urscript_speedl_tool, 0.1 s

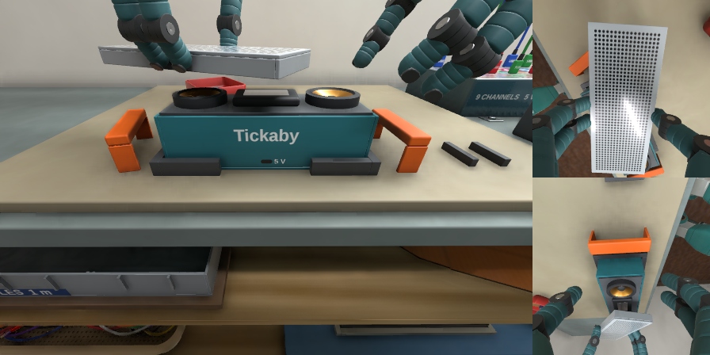R 105 17 207, -52 85 0, 0 0 -100, 92, tips 0 -55 145, 12 54 146, -12 55 146. L -57 8 225, -1 100 1, 42 0 91, 65, tips 0 42 145, 12 -40 146, -12 -40 146. Base. Head 0 33. Camera 117, 0 55 83, 100 0 0

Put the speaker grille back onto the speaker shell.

speedl(in_tool([0.054, 0.003, -0.026, -0.08, -0.67, 0.04]), a=5) # right
rq_move(68) # right
set_thumb([0.000, 0.000, 0.000]) # right
set_index([0.000, 0.000, 0.000]) # right
set_middle([0.000, 0.000, 0.000]) # right
speedl(in_tool([-0.168, -0.012, -0.007, -0.02, -0.05, -1.27]), a=5) # left
rq_move(154) # left
set_thumb([0.000, 0.000, 0.000]) # left
set_index([0.000, 0.000, 0.000]) # left
set_middle([0.000, 0.000, 0.000]) # left
set_base([0.000, 0.000, 0.00])
set_head([0.00, 0.00])
